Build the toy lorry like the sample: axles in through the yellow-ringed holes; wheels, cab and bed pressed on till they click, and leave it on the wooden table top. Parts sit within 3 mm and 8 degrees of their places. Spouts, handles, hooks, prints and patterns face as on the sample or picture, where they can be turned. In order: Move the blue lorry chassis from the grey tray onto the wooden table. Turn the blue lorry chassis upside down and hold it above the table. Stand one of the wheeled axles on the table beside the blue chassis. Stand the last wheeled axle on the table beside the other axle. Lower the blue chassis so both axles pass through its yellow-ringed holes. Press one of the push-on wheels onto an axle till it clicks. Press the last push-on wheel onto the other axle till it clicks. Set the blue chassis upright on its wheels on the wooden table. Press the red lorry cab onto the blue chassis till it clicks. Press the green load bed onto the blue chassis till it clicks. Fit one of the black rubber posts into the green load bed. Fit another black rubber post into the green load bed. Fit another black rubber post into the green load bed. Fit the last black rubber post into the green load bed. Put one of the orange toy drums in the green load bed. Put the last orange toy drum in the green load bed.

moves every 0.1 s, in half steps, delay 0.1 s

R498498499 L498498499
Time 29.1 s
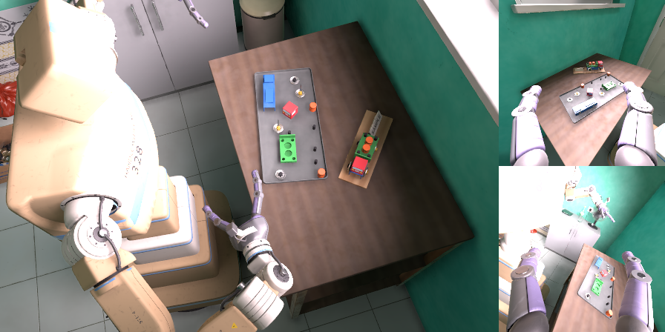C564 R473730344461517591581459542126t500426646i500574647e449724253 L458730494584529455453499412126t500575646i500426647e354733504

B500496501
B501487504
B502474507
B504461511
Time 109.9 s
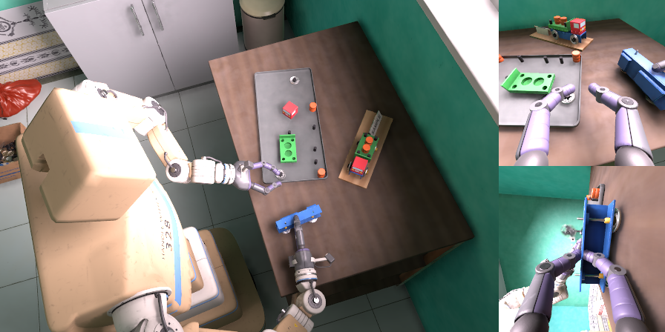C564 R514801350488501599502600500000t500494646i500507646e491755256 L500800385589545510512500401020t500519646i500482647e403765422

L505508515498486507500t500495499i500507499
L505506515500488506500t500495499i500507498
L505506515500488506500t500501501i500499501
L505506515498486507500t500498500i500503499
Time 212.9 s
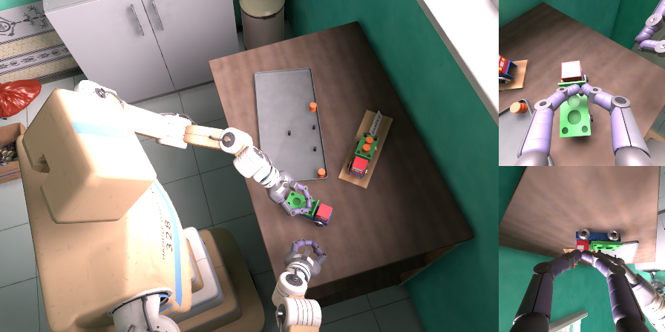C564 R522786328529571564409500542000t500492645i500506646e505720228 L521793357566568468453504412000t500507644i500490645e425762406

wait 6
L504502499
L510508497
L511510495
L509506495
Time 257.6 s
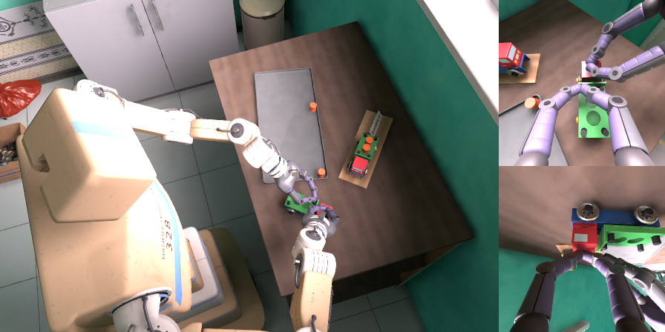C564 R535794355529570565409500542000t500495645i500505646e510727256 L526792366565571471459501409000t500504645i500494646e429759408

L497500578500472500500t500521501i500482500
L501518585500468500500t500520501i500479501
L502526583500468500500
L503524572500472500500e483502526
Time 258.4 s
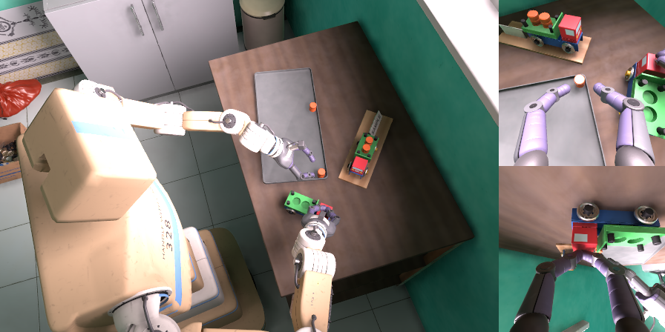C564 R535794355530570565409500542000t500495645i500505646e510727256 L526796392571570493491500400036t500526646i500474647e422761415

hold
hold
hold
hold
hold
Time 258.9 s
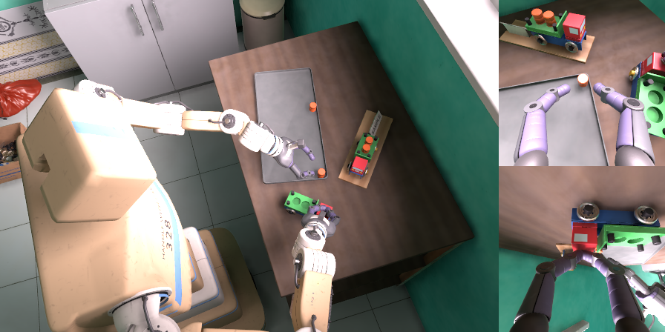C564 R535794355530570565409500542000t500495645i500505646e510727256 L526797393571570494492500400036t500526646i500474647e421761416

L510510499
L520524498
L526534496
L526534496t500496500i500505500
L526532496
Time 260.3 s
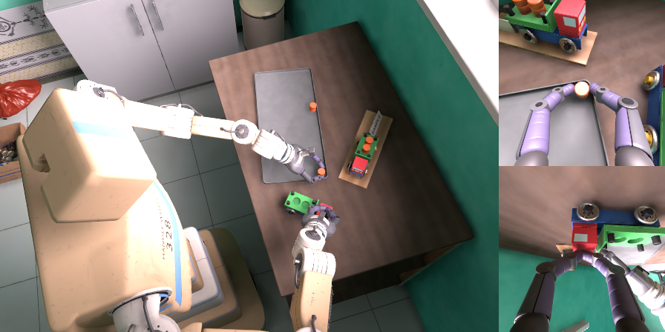C564 R535794355530570565409500542000t500495645i500505646e510727256 L535807392571570494492500400019t500519646i500482647e428759412

hold
Li500523490
Lt500485494
hold
R497502497 L498494501
R497488497e504486501 L498480499
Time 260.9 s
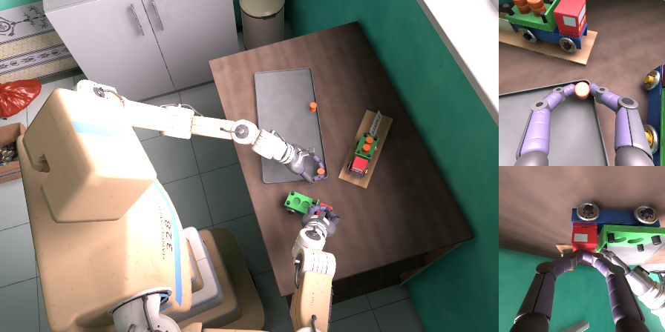C564 R535794355529570565409500542000t500495645i500505646e510727256 L534807393571570494492500400016t500517645i500484646e428759412

R494474494t500520488i500468479 L497464497
R490462480t500508494i500482488 L490442486500504500500
R479460460t500485501i500510499 L480426475500510500500e502496508
R469460434t500471502i500530501 L466426458500518500500e501498502
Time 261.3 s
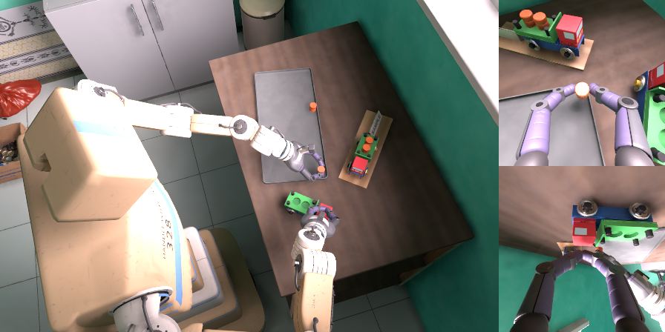C564 R534789352529571564409500542000t500494645i500505645e511724254 L533799391571570493490500401016t500517645i500484646e427759412

R460462416t500473502i500533502 L458436444500524500500e500502492
R457462407t500478501 L449458428500528500500e495510483
R459466412 L445482423500530500500e492512481
R467472435 L449506428500528500500
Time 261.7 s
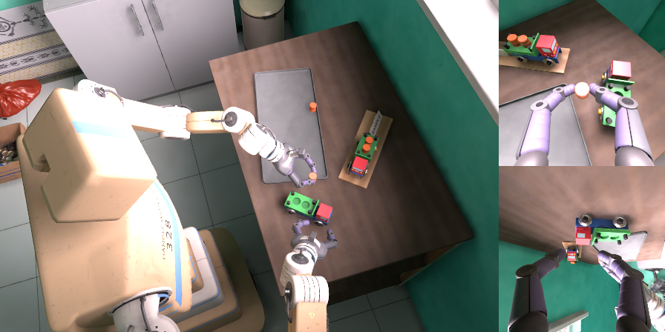C564 R526782336530571564409500542054t500464647i500535647e509719238 L525788378569570482474501404016t500517645i500484646e426760411

R478480455 L456520438498526501500
R487490479 L465522454498520501500
L476516470498514501500
R498498501 L487506485
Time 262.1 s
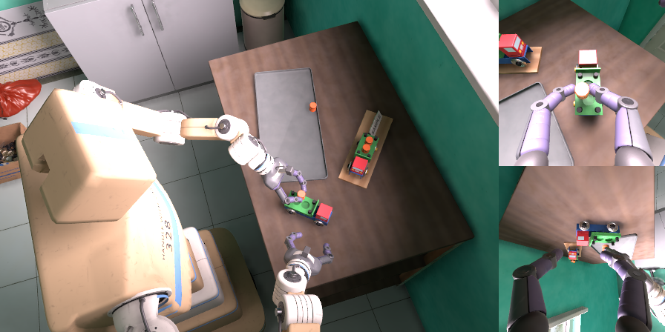C564 R522778328529571564409500542060t500461647i500538647e506716228 L517792367565570471459501409016t500517645i500484646e422763409

hold
hold
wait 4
L509504495
L518508490501498502500
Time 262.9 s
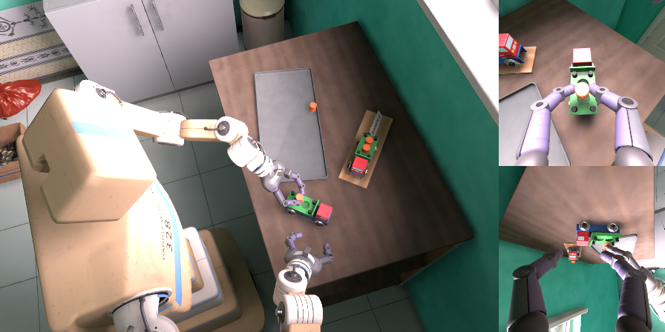C564 R522779328529571564409500542060t500461647i500538647e506716228 L516792365565570470457500410016t500517645i500484646e421764409

L521510487499498502500
L518506490
L511504495
R496496501 L502502499
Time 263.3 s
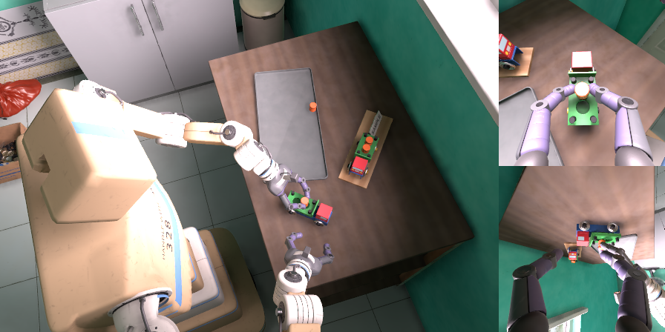C564 R523779327529571564409500542060t500461647i500538647e506716228 L520795363564571470458499409016t500517645i500484646e424762407

L498504501
L496506501
L496506501
L496506501
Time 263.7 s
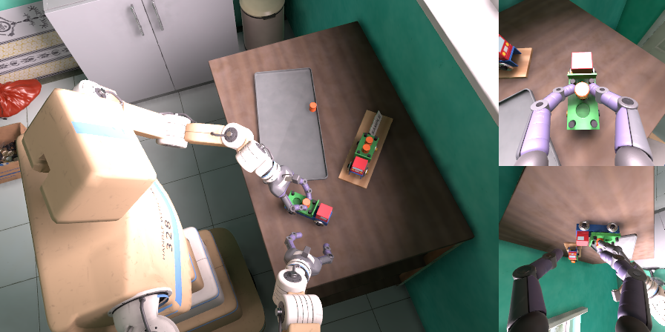C564 R522779328529571564409500542060t500461647i500538647e506716228 L521796363564571470458499409016t500517645i500484646e425762406

L498506501
L498506501
L496504501
L496500501
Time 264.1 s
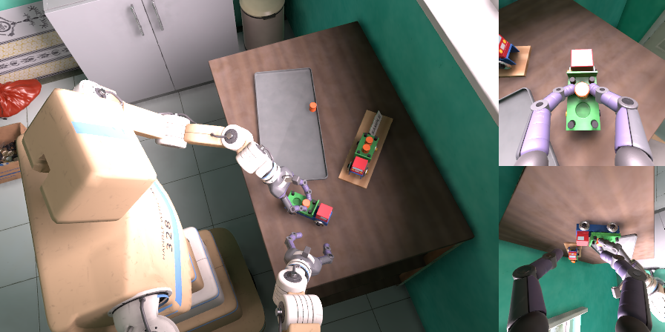C564 R522779328529571564409500542060t500461647i500538647e506716228 L521798363564571470458499409016t500517645i500484646e424763406

hold
hold
Lt500492497i500512496
L498498501t500499500i500501500
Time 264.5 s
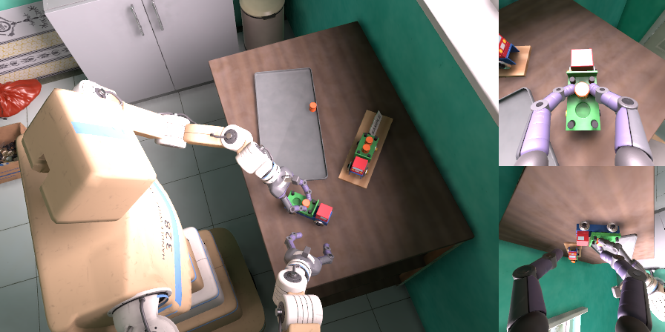C564 R522779327529571564409500542060t500461647i500538647e506716228 L521798363564571470458499409016t500517645i500484646e424763406

Lt500502500i500498500
Lt500504500i500496500
Lt500507500i500492500
L496492501t500508500i500492500
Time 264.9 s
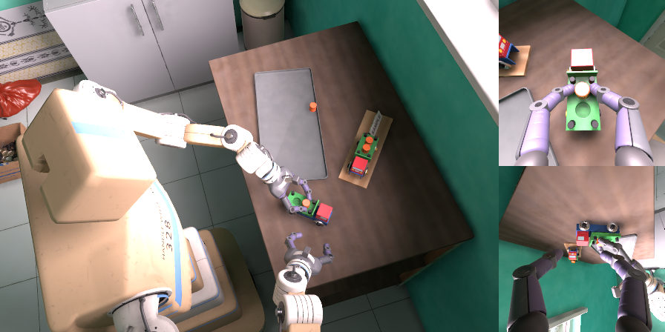C564 R522779328529571564409500542060t500461647i500538647e506716228 L521798363564571470458499409021t500520646i500482646e424763406

L495476504t500504500i500495500
L493460511500498500500t500502500i500497500
L492448536500494500500e510490514
L492448563500490500500
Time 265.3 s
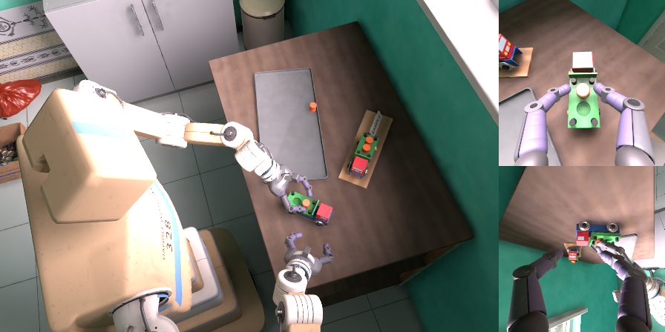C564 R522779328529571564409500542060t500461647i500538647e506716228 L520794364564571470459499409035t500527646i500475646e424763406

L495468592500484500500
L499494605500482500500
L500508611500480500500
L504510614501480498500
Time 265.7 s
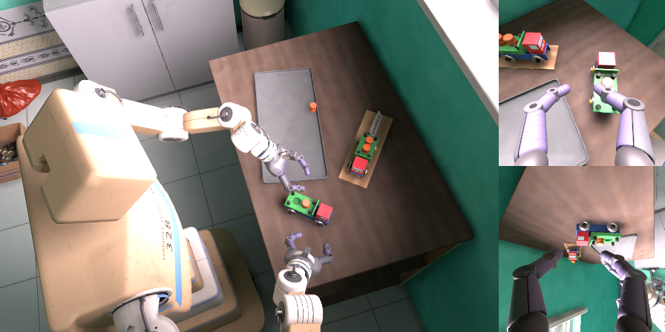C564 R522779328529571564409500542060t500461647i500538647e506716228 L520788380567571476467499405036t500527646i500474646e423761412

L503510612501480498500
L501512613502478499500e481488541
L501510613500478500500
L502510610499480498500
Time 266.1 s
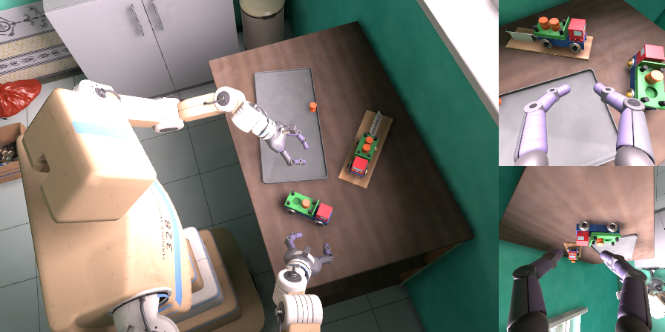C564 R522778328529571564409500542060t500461647i500538647e506716228 L521791403570570487481500402036t500527646i500474646e418760420

L503510612501480498500
L502510610501480498500
L502510608502480499500
L502510610502478499500
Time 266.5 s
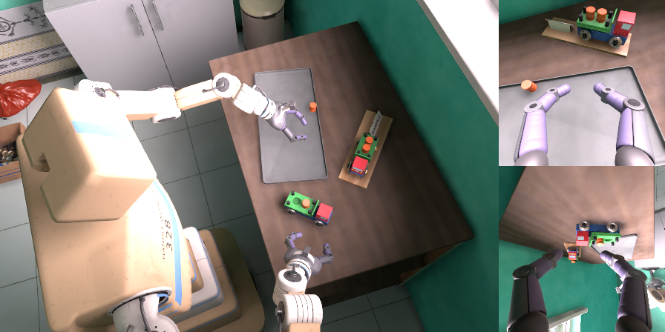C564 R522779328529571564409500542060t500461647i500538647e506716228 L522793426572569496495500400036t500527646i500474646e416758427

L502510602499480498500
L500508596499482498500
L500504569502486499500e510480520
L499502544502490499500
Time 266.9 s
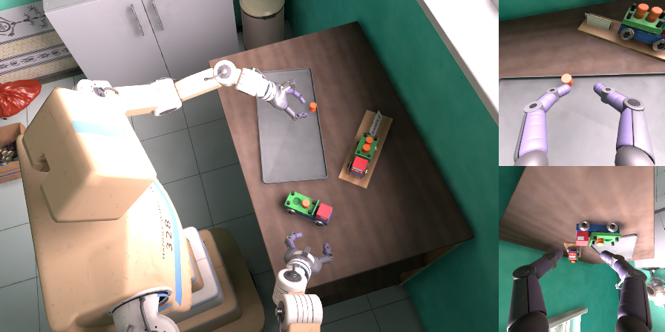C564 R522779328529571564409500542060t500461647i500538647e506716228 L523796448572569506509499400036t500527646i500474646e417754431

L498500521
L498498507
hold
hold
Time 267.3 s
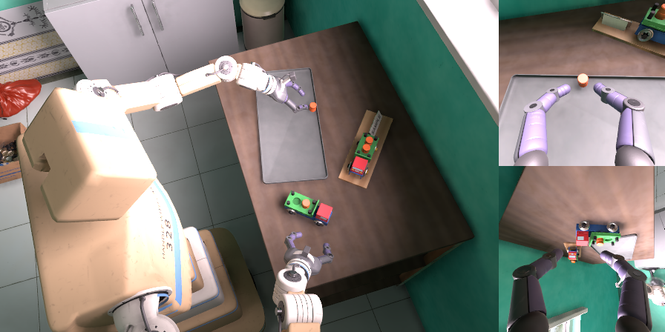C564 R522778328529571564409500542060t500461647i500538647e506716228 L523797454572569510513500401036t500527646i500474646e417752433

hold
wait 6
L508510500
L519522500
L528532502
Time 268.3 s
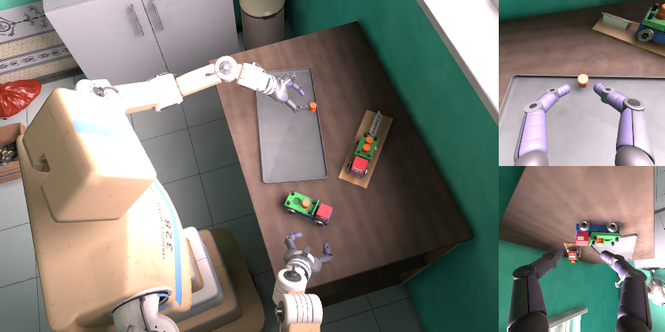C564 R522778328529571564409500542060t500461647i500538647e506716228 L524798454572569510513500401036t500527646i500474646e418752433

L528534504t500496500i500505500
L523532501
L519524500t500496500
L509512501t500496500i500505500
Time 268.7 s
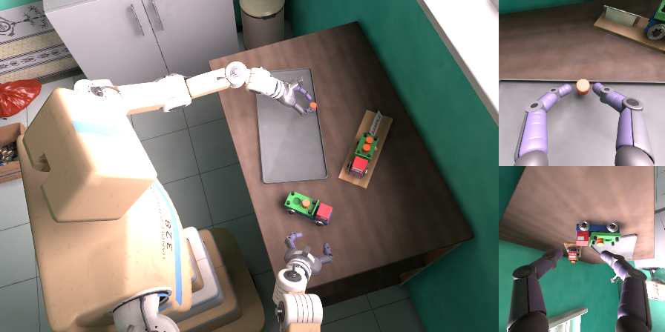C564 R522779328529571564409500542060t500461647i500538647e506716228 L530805455572569509513500401030t500524646i500477646e426749430

L502502499t500496500i500505500
Lt500496500
Lt500496500i500505500
Lt500501500i500501500
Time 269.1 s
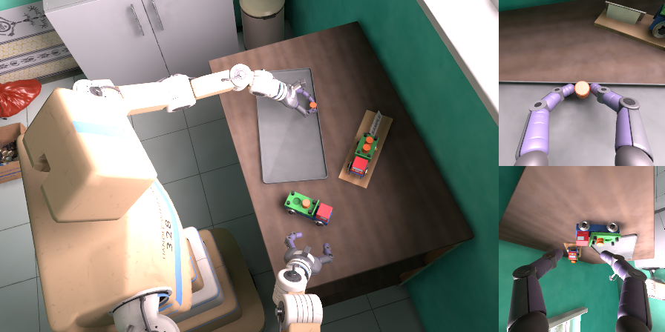C564 R522778328529571564409500542060t500461647i500538647e506716228 L532807455572569510513500401020t500519646i500482647e428748429

Lt500495498i500510496
Lt500489495i500518492
Lt500484493i500523489
Lt500484494i500521491
hold
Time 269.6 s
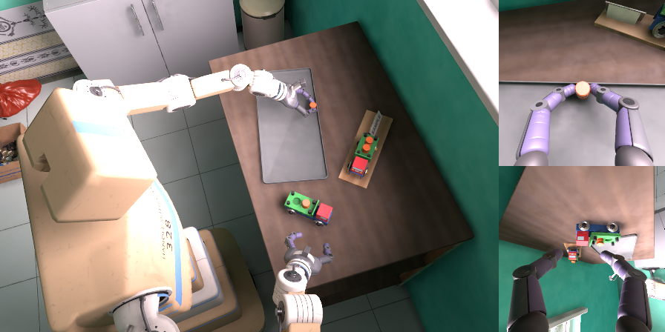C564 R522779328529571564409500542060t500461647i500538647e506716228 L532807455572569510513500401017t500518645i500484645e428748429

hold
hold
hold
L497494497
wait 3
L495478497
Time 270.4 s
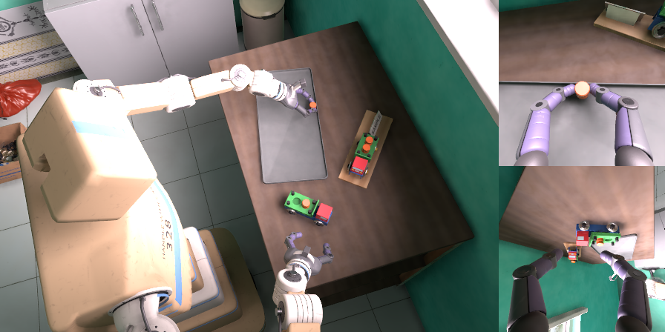C564 R522779328529571564409500542060t500461647i500538647e506716228 L532807455572569510513500401017t500518645i500484646e428748429

L493456492500502500500
L489434470500506500500
L485428444500510500500
L478434421500516500500
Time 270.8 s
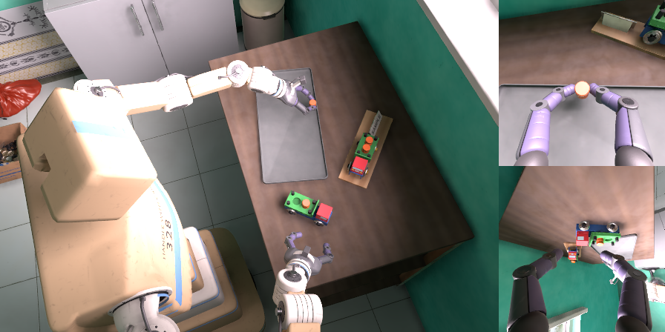C564 R522778328529571564409500542060t500461647i500538647e506716228 L530798451572569508511500401017t500518645i500484646e424751430

L473446406500520500500e480516496
L473456397500522500500e485516492
L471458392498522501500
L473466391498522501500
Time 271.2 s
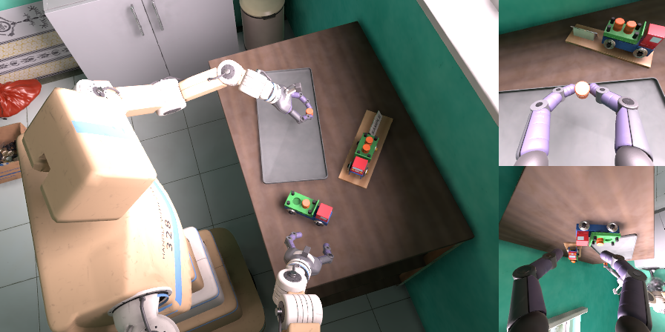C564 R522778328529571564409500542060t500461647i500538647e506716228 L526789435573569501500501400017t500518645i500484646e420754430

L472474389498522501500
L472484387498522501500
L469492386498524501500
L470502388500524500500
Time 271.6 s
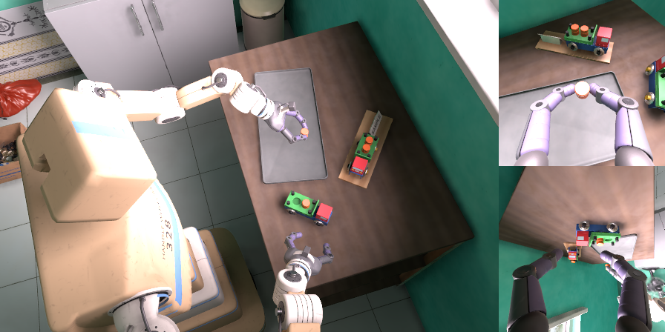C564 R522779328529571564409500542060t500461647i500538647e506716228 L520783410572569488483500401017t500518645i500484646e419759423

L471512392500522500500
L470520390498522501500e490520467
L472526394498522501500e488518468
L472528402500520500500e488518468
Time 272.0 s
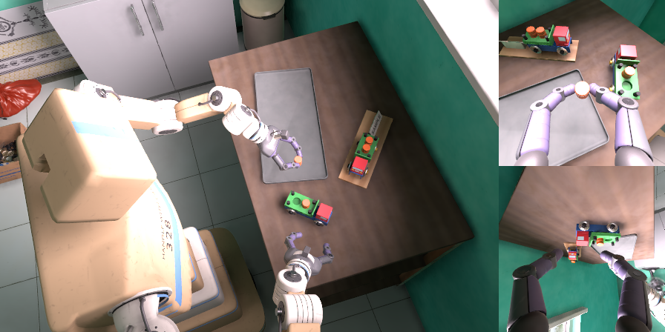C564 R522778328529571564409500542060t500461647i500538647e506716228 L515786390569569479470501405017t500518645i500484646e418762417

L475524411499518498500
L481518431498514499500
L486510454498510501500
L493504477
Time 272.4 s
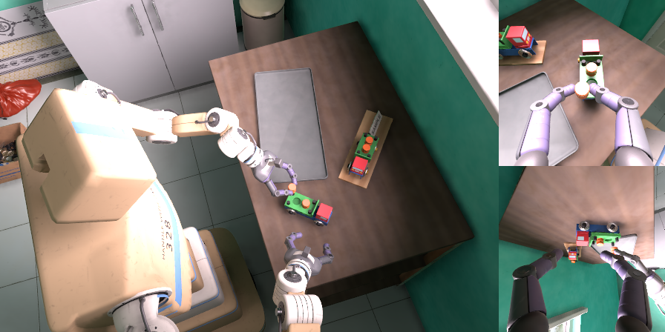C564 R522779328529571564409500542060t500461647i500538647e506716228 L510791372566569470459500409017t500518645i500484646e415766411

hold
hold
L497496503
hold
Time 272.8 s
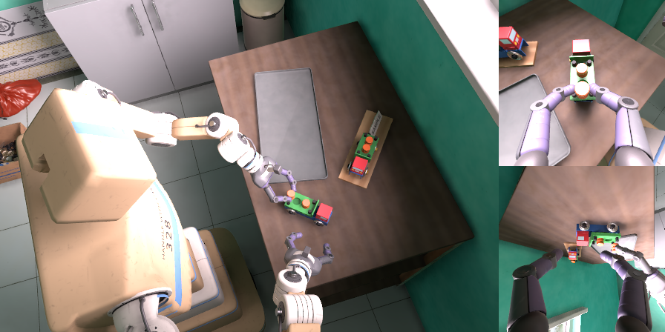C564 R522779328529571564409500542060t500461647i500538647e506716228 L510792368565569469457500410017t500518645i500484646e415766410

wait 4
L499498502
hold
hold
L496498501
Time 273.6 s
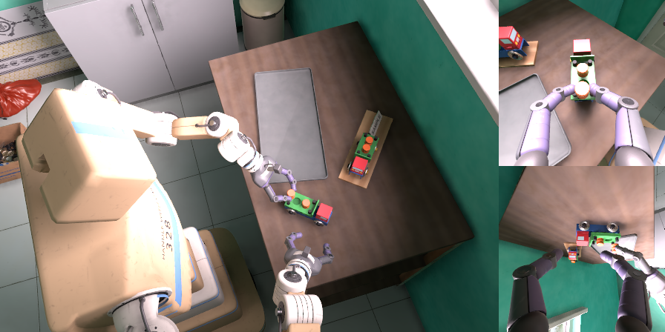C564 R522779328529571564409500542060t500461647i500538647e506716228 L510792369565569469457500410017t500518645i500484646e415766410

hold
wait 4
L507502496498502494500
L517508488499502490500
L519510488498502488500
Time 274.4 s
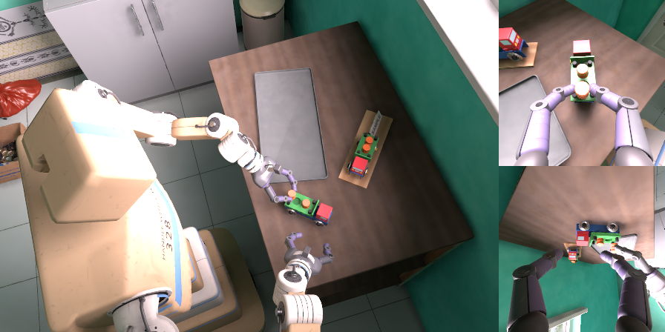C564 R522779328529571564409500542060t500461647i500538647e506716228 L511793368566567468456500410017t500518645i500484646e414766410

L516508491499502490500
L509504495
L502502499
L498502501
